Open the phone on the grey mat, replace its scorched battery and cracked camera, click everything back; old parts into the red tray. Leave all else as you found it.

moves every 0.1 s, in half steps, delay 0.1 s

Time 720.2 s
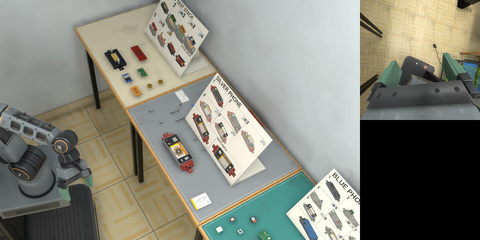C553 R426825412519582446438467429094e336778466

hold
R500498500
R500490500e500490500
R500478500e500478500
R500468500e500466500
R500460500e500460500
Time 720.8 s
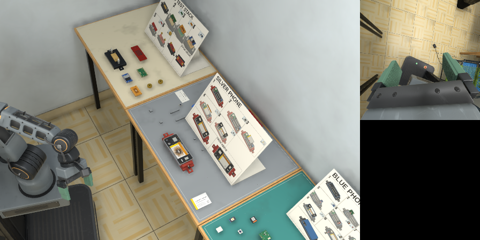C553 R426822412519582446438467429094e336774466

R500450500e500456500
R500446500e500456500
R500448500e500456500
R500454500e500456500
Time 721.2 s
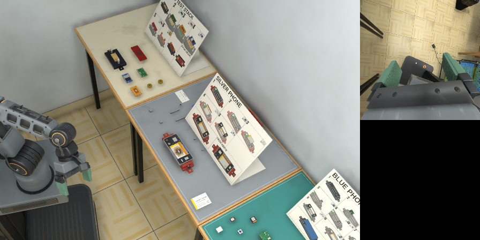C553 R426811412519582446438467429094e336765466

R500456500e500456500
R500456500e500456500
R500458500e500456500
R500458500e500456500
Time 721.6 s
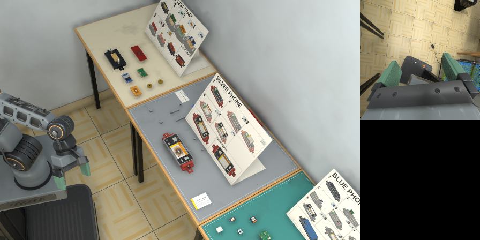C553 R426802412519582446438467429094e336756466

R500456500e500456500
R500458500e500456500
R500456500e500456500
R500456500e500456500
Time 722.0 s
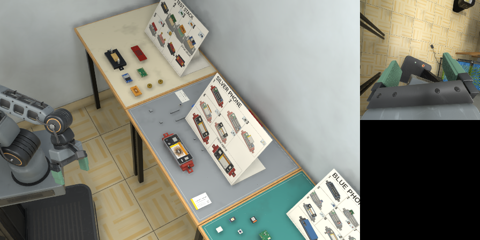C553 R426793412519582446438467429094e336746466

R500456500e500456500
R502456500e502456500
R502458499e502456500
R500458498e500456500
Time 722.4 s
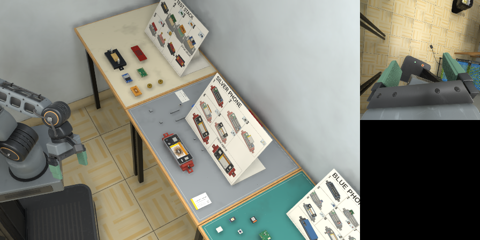C553 R426784412519582446438467429094e336737466

R500458500e500456500
R500456500e500456500
R500456500e500456500
R500460500e500456500
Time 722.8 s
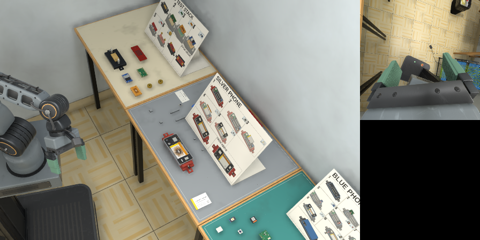C553 R426775412519582446438467429094e336728466

R500468500e500456500
R500478500e500468500
R500490500e500484500
R500496500
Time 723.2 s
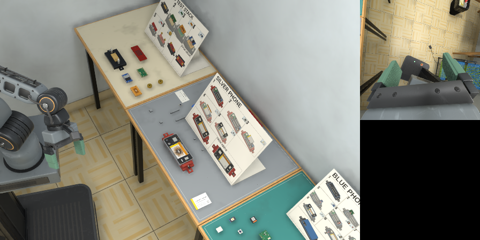C553 R426769412519582446438467429094e336721466

hold
R500498500
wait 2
B504500500
B514500500
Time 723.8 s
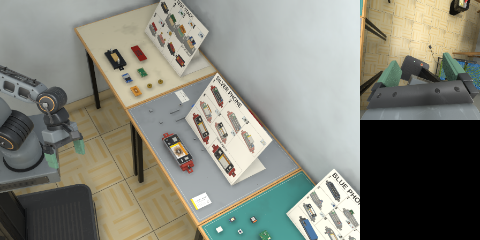C553 R426769412519582446438467429094e337721466

B527500500
B539500499
B549500499
B558500499
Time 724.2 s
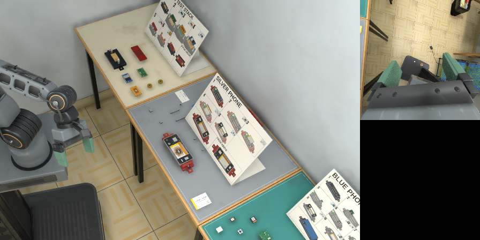C553 R438769415519582446438467429094e351721470

B564500500
B567500499
B567500499
B566500499
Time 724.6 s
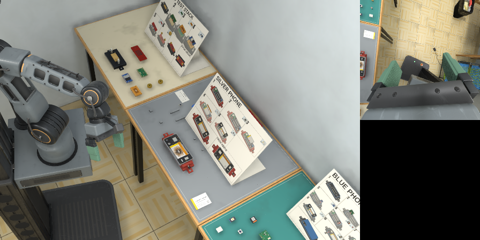C553 R463769421518582446437467429094e377721477

B560500500
B552500500
B542500500
B532500499
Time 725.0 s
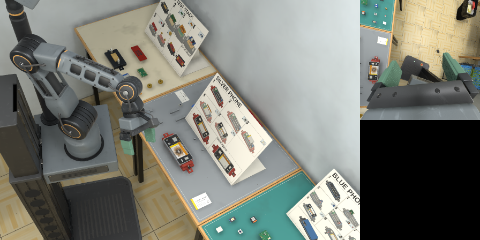C553 R487769427518582446437467429094e399721482

B519500499
hold
hold
hold
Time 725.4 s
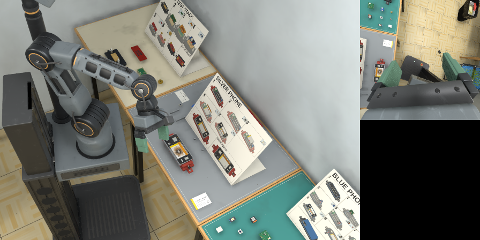C553 R493769429518582446437467429094e404721483

hold
R505518512
R508536525500502498500
R516558541501504496500
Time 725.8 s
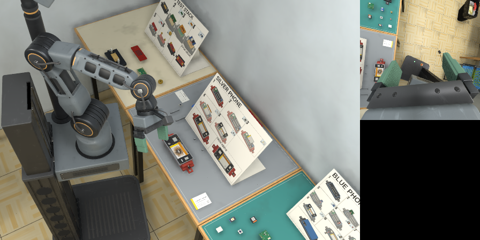C553 R493771430518582446437467429094e404721482

R520574552502506492500
R520584559502506492500
R522588561504506493500
R524588562504508491500
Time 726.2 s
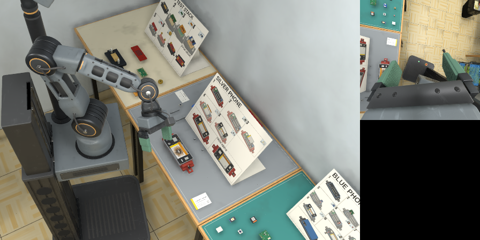C553 R498786441520581446433471432094e408719475

R524588562504508491500
R524588562505508489500
R524588562505508489497
R524588562503508488500
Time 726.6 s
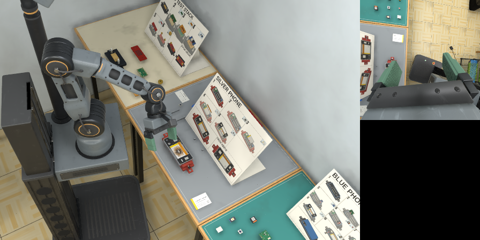C553 R503805454523581446427478435094e425716473

R524586560503508488496
R524588560505508489500
R524588562505510489500
R526588562504510491500
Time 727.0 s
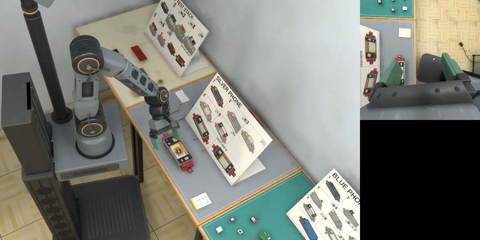C553 R508823467526580446422485440090e447717479

R526588562504508491500
R526588562505508489500
R526588562505508489500
R526588562502506490500
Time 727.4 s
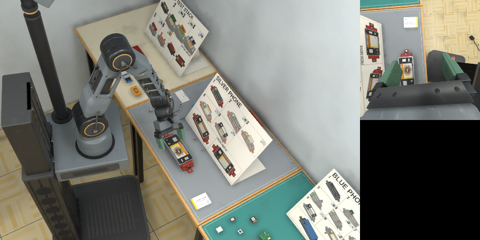C553 R513842480528580447417492445090e468727492

R526588560502506492500
R523584555504506493500
R521580549504506493500
R514564534
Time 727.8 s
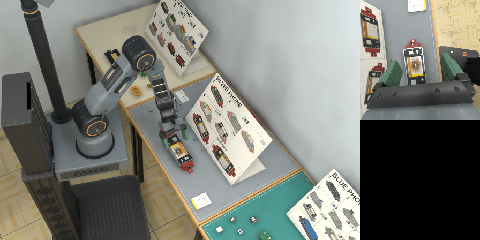C553 R518860492530579446414498449090e481742506

R507544520
R504522509502500499500
R501508502
hold
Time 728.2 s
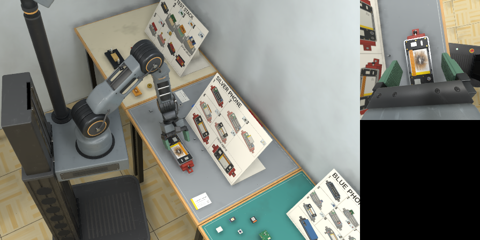C553 R519868496531579447414500450090e484747509

hold
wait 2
R504510499500500500497
R509522498500500500496
R511532497
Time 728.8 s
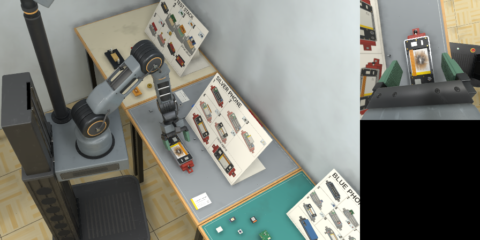C553 R520870496531579447414500450090e485749510

R511534497
R509532498
R504524499
R502514500
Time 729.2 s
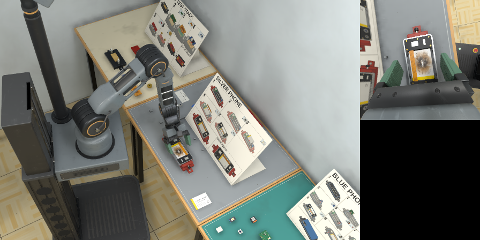C553 R522877495531579447414500450086e489755511

hold
R500502500
R500500500500500500474
hold
hold
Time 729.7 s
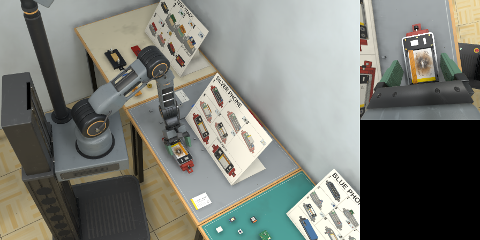C553 R522878495531579447414500450086e489756511

hold
hold
R502500500
hold
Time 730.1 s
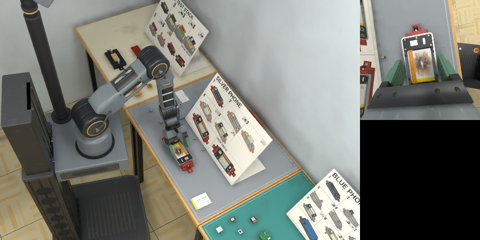C553 R521878495531579447414500450073e489756511

hold
R502492500
R501482502500498500500
R500470510500496500500
R495470521500494500500
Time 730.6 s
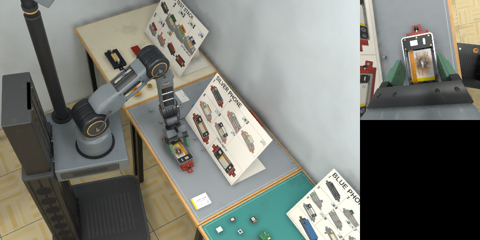C553 R522875496531579447414500449073e487753510

R490470555500488500500
R485474585500480500500
R481476607500472500500
R482478613500468500500
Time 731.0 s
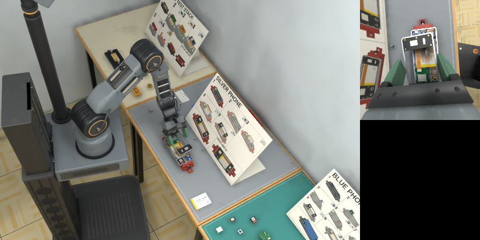C553 R519869509537579451420500440073e479749517

R482480613500466500500
R484480613500464500500
R485482616500462500500
R491482619500460500500
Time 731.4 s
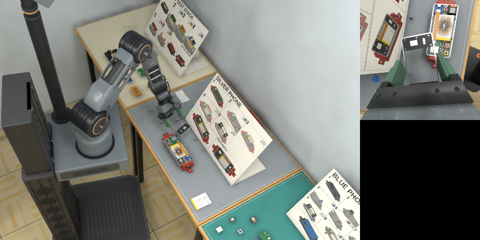C553 R515865533548578461438500422073e469748525

R499486619501460502500
R510490618501460502500
R526494618502460500500
R542500614500460498500
